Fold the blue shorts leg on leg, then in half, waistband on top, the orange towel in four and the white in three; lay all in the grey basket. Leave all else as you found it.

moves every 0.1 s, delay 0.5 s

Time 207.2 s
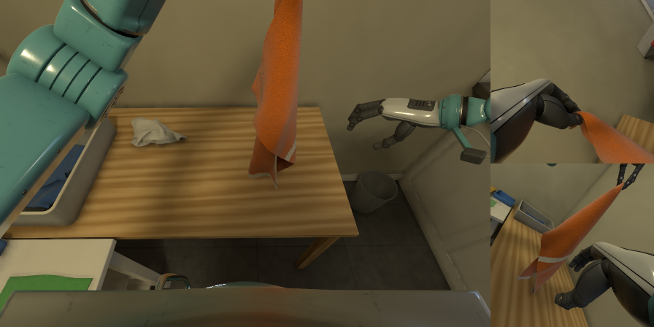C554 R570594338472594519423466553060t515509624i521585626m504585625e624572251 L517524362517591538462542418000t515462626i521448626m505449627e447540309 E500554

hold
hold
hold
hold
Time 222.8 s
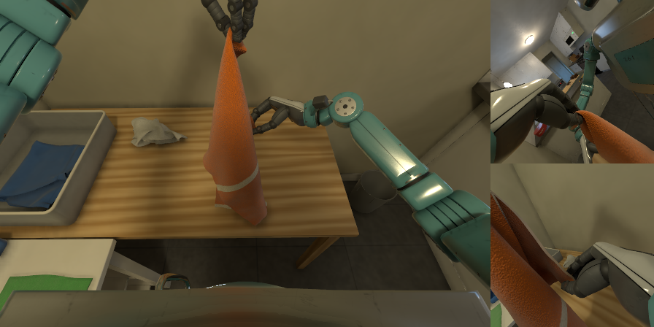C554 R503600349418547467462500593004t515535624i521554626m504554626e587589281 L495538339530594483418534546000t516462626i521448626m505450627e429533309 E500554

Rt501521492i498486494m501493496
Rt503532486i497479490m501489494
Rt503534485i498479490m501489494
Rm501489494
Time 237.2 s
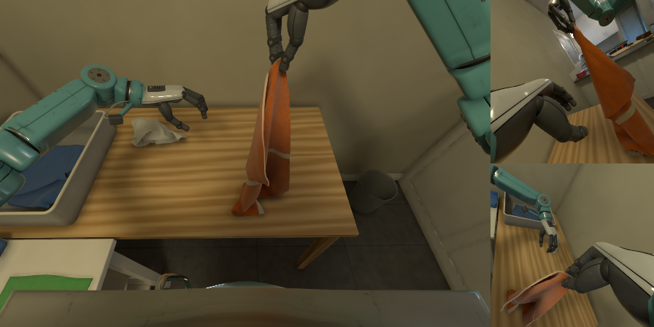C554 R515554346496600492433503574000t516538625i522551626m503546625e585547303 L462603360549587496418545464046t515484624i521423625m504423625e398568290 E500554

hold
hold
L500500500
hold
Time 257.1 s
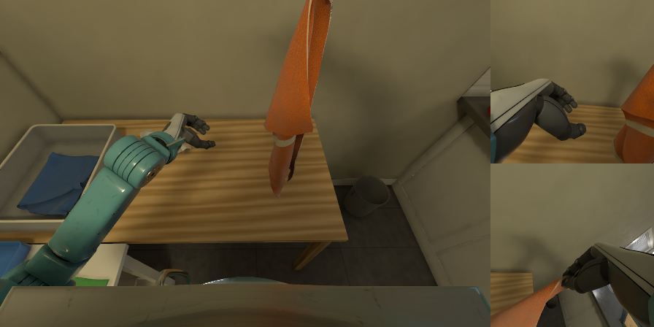C554 R532528361510597524564476573000t516538625i522550626m503546625e575509302 L475602344561571536542509410036t515478624i521428626m504428625e405600260 E500554

Le484469519
Le487470518
Le489470517
Le492470517
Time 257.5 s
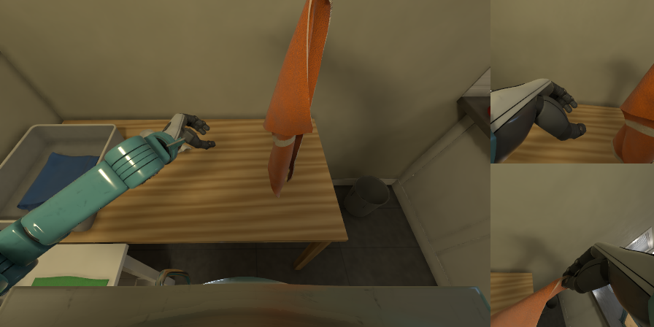C554 R532528361510597524564476573000t516538625i522550626m503546625e575509302 L475602344561571536542509410036t515478624i521428626m504428625e396591267 E500554

Le494470517
Le496471516
Le498471515
R499501500 L501499495499502504500e500475513
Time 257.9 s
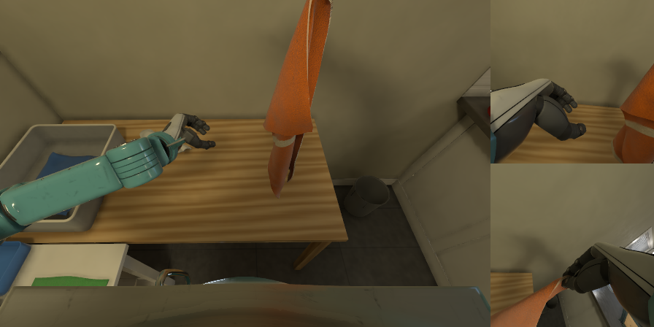C554 R532528361510597524564476573000t516538625i522550626m503546625e575509302 L475602344561571536542509410036t515478624i521428626m504428625e388575276 E500554

R498504500e500498499 L501499488497504509500e501482510
R497506500e499497499 L503499482495505512500
R496507500501501500500e499497499 L504498478495506513500
R495508500e498497499 L505498475495506513500
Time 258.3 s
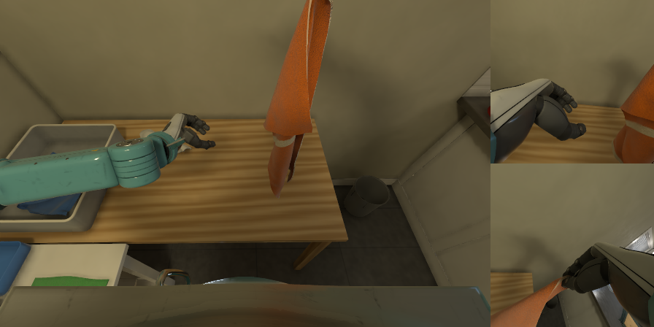C554 R532528361510597524564476573000t516538625i522550626m503546625e575509302 L475602344561571536543509410036t515478624i521428626m504428625e387566282 E500554

R494509500e496498500 L505499474495506513500
R494509500e497499500 L506499474495506513500
R494509500e496498500 L507499475495505513500
R493509500e496498500 L507499477495505513500
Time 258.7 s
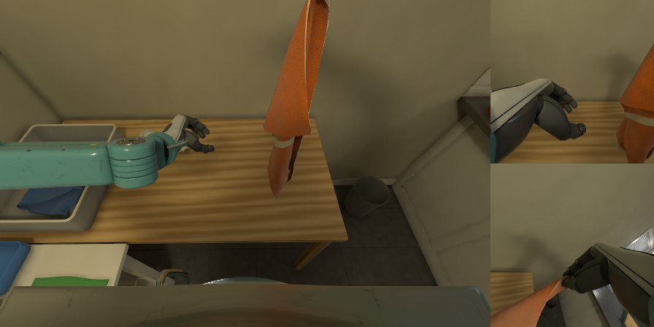C554 R532530361510597524564476573000t516538625i522550626m503546625e575509302 L475602340555578531538510408036t515478624i521428626m504428625e387558286 E500554

R493508500501500500500e495497500 L507499479495506513500
R492507499e494497500 L508499485495506513500e522488518
R492505499e493496499 L509499490495506513500e524486518
R492503500e492495499 L511499495496506513500e526488517
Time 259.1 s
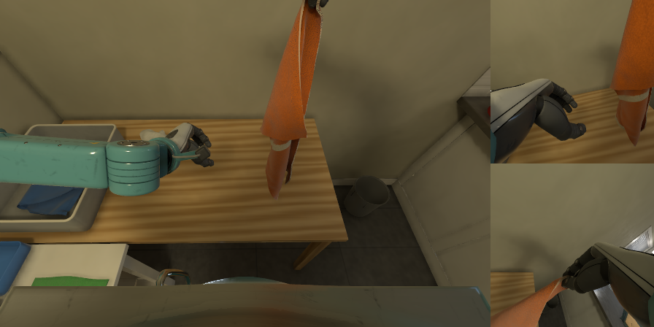C554 R529534361510596524565475572000t516538625i522550626m503546625e574508302 L476602329541589521528509404036t515478624i521428626m504428625e391555290 E500554

R492502500e492494499 L513499499498505512500
R491503500e491494499 L517499500500506511500
R490502500501500499500e490495499 L522499500501506511500
R489502499e489495499 L526500501501506511500
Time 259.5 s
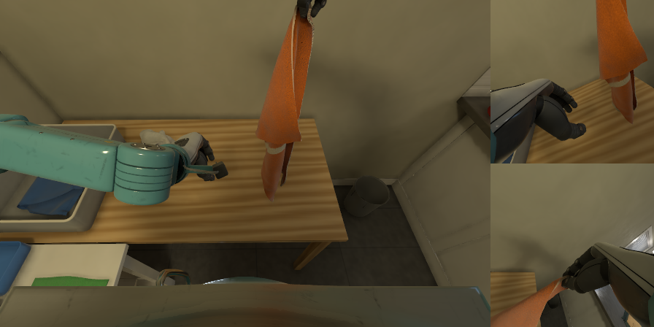C554 R526537361510596525565474572000t516538625i522550626m503546625e572507302 L479602320525596512518507402036t515478624i521428626m504428625e399551297 E500554

R488502499e489496499 L529500501500506510500
R487502499500499500500e488495498 L531500501500506510500
R487502499e487495498 L532500500500506511500
R486501499e487496499 L531500501501506511500
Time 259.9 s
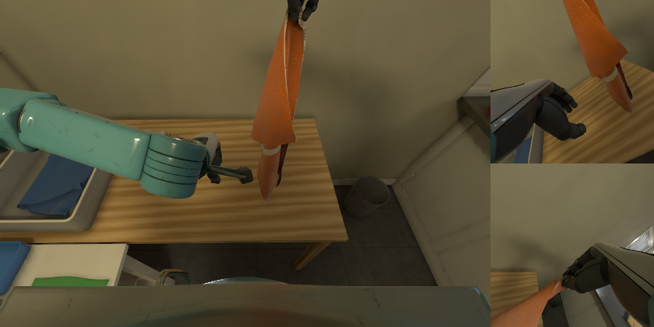C554 R523539361510596525565474572000t516538625i522550626m503546625e568505301 L483601318508599507509507401036t515478624i521428626m504428625e410547304 E500554

R486501499501500500500 L531499501501506510500
R485502499501499500500 L528500501501506510500e538501498
R485502499 L526500501500506511500e534508496
R485501499 L521500501500506511500e529510495
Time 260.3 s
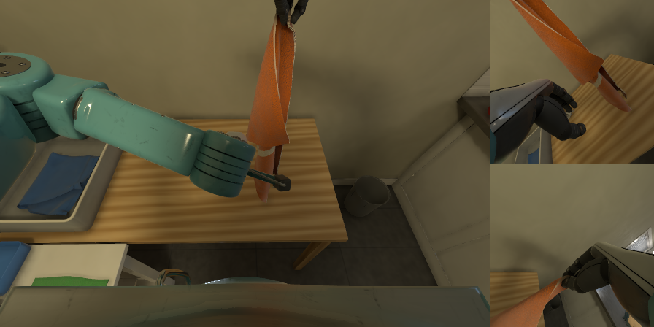C554 R518540360511596526564473572000t516538625i522550626m503546625e563503301 L495601319493599508499508400036t515478624i521428626m504428625e427545308 E500554

R486501499 L517500501500506510500e522510495
R486501499 L512500503501506508500e515508496
R485501499501499499500 L508499506502505506500e510505497
R486501499 L506498511503504505500e506504498
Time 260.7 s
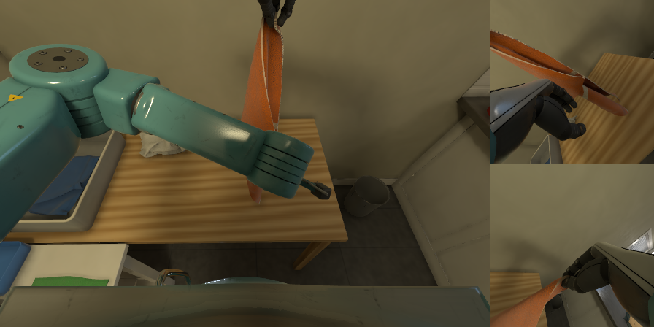C554 R512541360511596527564473572000t516538625i522550626m503546625e558502301 L507601319478597510489508401036t515478624i521428626m504428625e445544309 E500554

R487501500 L505498517503503505500e504506498
R488501500 L505498521503503505500e504504498
R489500499e490505501 L505498522502504504500e503502499
R490500499 L504497522502504504500e502503499
